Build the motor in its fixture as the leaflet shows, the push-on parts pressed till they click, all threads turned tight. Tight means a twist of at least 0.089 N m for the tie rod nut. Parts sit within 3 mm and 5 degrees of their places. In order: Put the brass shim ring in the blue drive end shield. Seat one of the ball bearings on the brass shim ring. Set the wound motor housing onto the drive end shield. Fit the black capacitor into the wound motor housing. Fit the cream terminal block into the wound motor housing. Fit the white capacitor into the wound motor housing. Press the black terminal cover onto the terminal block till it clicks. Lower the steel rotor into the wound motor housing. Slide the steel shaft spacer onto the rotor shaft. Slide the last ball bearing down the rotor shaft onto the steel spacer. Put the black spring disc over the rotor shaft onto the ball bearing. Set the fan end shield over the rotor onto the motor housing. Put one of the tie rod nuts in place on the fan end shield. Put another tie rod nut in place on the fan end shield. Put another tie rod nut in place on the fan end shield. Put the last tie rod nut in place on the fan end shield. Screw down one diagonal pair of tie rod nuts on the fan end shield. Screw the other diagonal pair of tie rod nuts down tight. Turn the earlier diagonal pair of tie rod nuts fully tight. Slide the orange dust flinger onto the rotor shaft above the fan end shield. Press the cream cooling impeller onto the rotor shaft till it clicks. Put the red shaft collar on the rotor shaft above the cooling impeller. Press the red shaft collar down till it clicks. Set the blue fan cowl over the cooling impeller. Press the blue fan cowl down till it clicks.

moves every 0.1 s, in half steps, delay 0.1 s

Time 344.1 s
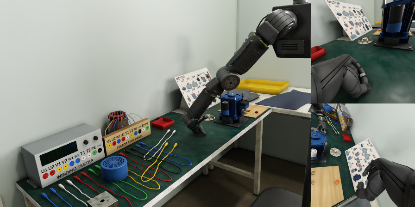C517 R641577704500600500400500504011t514523590i515556592m505536562r491534556l482532550e733533676 L558658591554584508512502401004t515473590i515451591m506463557r492467552l482467547e580567548

L498484499t500497499i500503499l500499499
L501486498
hold
hold
hold
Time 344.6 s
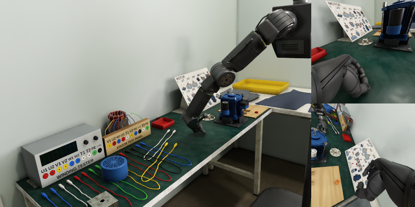C517 R641577703500600500400500504011t514523590i515556592m505536562r491534556l482532550e733533676 L558656591554583508512502401004t515473590i515451592m506463556r492466550l482466545e573562544

hold
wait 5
L503496499
hold
hold
hold
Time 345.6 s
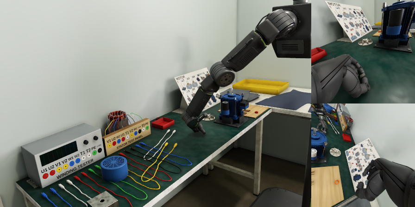C517 R641577704500600500400500504011t514523590i515556592m505536562r491534556l482532550e733533676 L558655591554583508512502401004t515473590i515451592m506463556r492466550l482466545e573561543

hold
L501498498499500515500
L502496496498500530500
L504494497498500541500
L504492497499500544500t501496499i501504498r499499500
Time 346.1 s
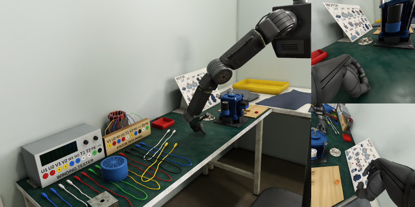C517 R641577704500600500400500504011t514523590i515556592m505536562r491534556l482532550e733533676 L558656591546589507511502401004t515473590i515451592m506463556r492466550l482466545e569557540

L504492500499500544500t501497499
L504494500498500546500
L504496500498500546500t500497499i500503499
L503498499498500546500
L504498497499500544500
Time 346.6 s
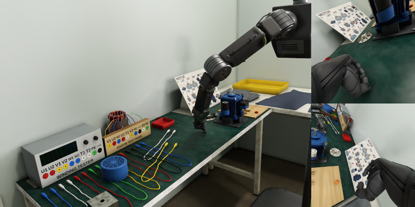C517 R641577704500600500400500504011t514523590i515556592m505536562r491534556l482532550e733533676 L558655591515599506510504401003t515473590i515451592m506463556r491465550l482466545e564551528

L504498497499500544500
L502498496498500546500
L502500496498500546500
L499500497498500546500t500496499i501504498
L499500497498498546500t500495498i501505497m500500499r500500499l500500499
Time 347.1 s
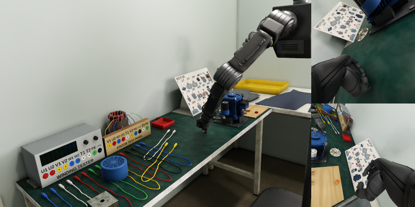C517 R641577703500600500400500504011t514523590i515556592m505536562r491534556l482532550e733533676 L557655591482598504508505400003t515473590i515451592m506463556r491465550l482466545e572559515

L501500498498498546500t500494498m500499498r500499498
L501502498498498546500i501506496m500500498l500499498
L501502498498500546500t500493497i501507496m500499498r500499498
L504504497497500547500
L505504498500500547500e559540502
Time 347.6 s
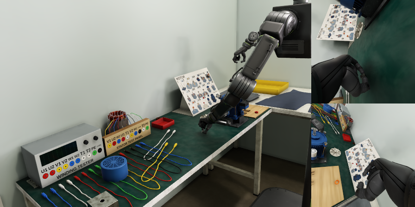C517 R641577703500600500400500504011t514523590i515556592m505536562r491534556l482532550e732533676 L556655591451587501507505400003t515473591i515451592m506462554r491464548l481465543e585569510

L505504498500500547500
L503504499500500547500
L503504499499500544500
L504506500498500532500
L503508499t500494497i501506497
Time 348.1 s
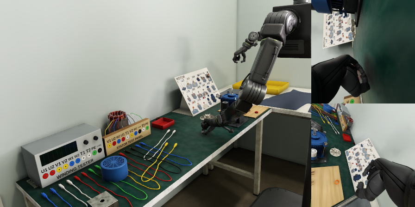C517 R641577704500600500400500504011t514523590i515556592m505536562r491534556l482532550e732533676 L555656590426567500505506400003t515473591i515451592m506462553r491464547l481465543e597576511

L500508500t500497498i500504498
L500506500t500497499i500503499m500501501r500500501l501501501
Lm500501502r500501502
L501502498l501501502
Li501504498
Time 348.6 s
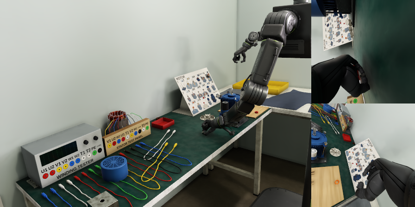C517 R641577704500600500400500504011t514523590i515556592m505536562r491534556l482532550e732533676 L556657591423563500505505400003t514473590i515451592m506463554r492465549l482466544e599578513

Lt501496498i501505497
Lt501495498m500500499r500499499l500500499
Lt501494498i501506497r500499498
Lt501493497m500499498
Li501507496l500499499
hold
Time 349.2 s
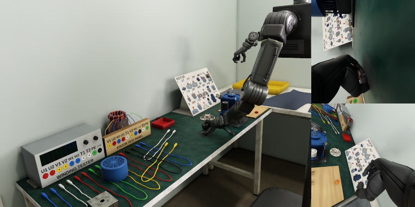C517 R641577704500600500400500504011t514523590i515556592m505536562r491534556l482532550e732533676 L556657591423563500505505400003t514473590i515451592m506463554r492464548l482466544e599578513

hold
Lt501497499i501504498
Lt500499500i500501500l500501500
Lt500501500i500499500
Lt500502500i500498500
Lt500503500i500497500
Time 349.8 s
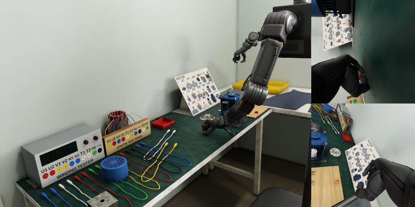C517 R641577704500600500400500504011t514523590i515556592m505536562r491534556l482532550e732533676 L556657591423563500505505400004t514473590i515451592m506462553r492464547l481466543e599578513

Lt500504500i500497500
Lt500509500i499492499m500501504r500502502l500500501
Lt500509500m500502506r500502503l501501504
Lt500508500i499495500m500502506r500501506l500500504
Lt500503500m500500505r500501504l501501502
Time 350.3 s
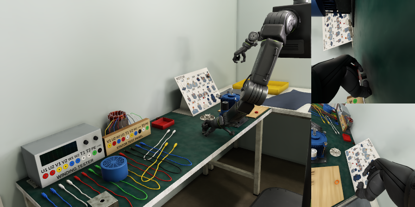C517 R641577704500600500400500504011t514523590i515556592m505536562r491534556l482532550e732533676 L556657591423563500505505400017t514482590i514442591m506464557r492466550l482467545e599578513

L499498497501500494500t500500501m500500504r500500503l500500501
L497492496501500480500r500500502l500500501
L497488496501500467500t500498501r500500502
L497486496500500460500t500498500l500500501
L499488497499500457500t500497500r500500501l501501502
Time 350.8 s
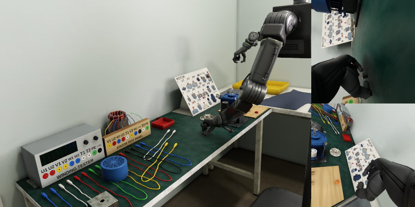C517 R641577704500600500400500504011t514523590i515556592m505536562r491534556l482532550e732533676 L555656590431572499506505400017t514483591i514442592m506464562r492466555l481466548e597577512

L499488497501502456500l501501502
L499490497501502456500
L499490497501502456500
L499490497500500455500
L500492496500500455500
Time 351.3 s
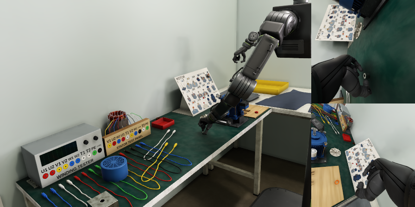C517 R641577703500600500400500504011t514523590i515556592m505536562r491534556l482532550e732533676 L556655590457590500506503400015t514480591i514442592m506464562r492466555l482467550e585569510

L498494495500500455500
L498494495500500455500
L499496497500500455500
L497496496499500457500
L495496496499500466500
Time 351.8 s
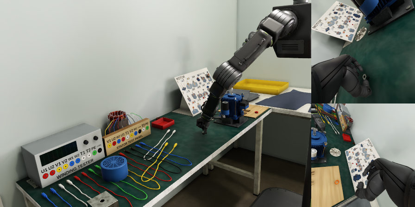C517 R641577703500600500400500504011t514523590i515556592m505536562r491534556l482532550e732533676 L557654590487599500506501400015t514480591i514442592m506464562r492466555l482467550e572558515

L494496495499498479500
hold
hold
hold
hold
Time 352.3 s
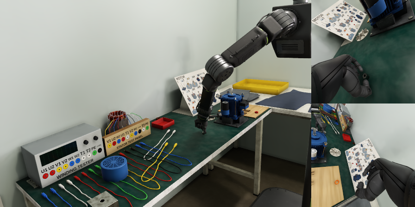C517 R641577703500600500400500504011t514523590i515556592m505536562r491534556l482532550e733533676 L557654589500600500507500400015t514480591i514442592m506464562r492466555l482467550e565551522

hold
hold
hold
L502500501501516498500t500498500i500501500
L502502501501530498500t500498499i500503499
L497502501500540500500t500499500i500501500
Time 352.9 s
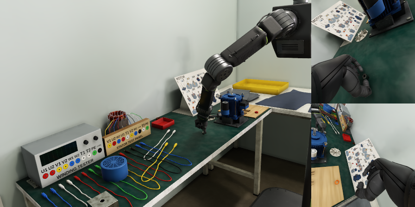C517 R641577703500600500400500504011t514523590i515556592m505536562r491534556l482532550e733533676 L557654590500600500502500400014t514479591i514442592m506464562r492466555l482467550e564550524

L496502500500544500500t500499499i500502499
L497502501500544500500t501500500i500499500
L500502500500544500500
L500502500500546500500e503500548
L500504500498544499500
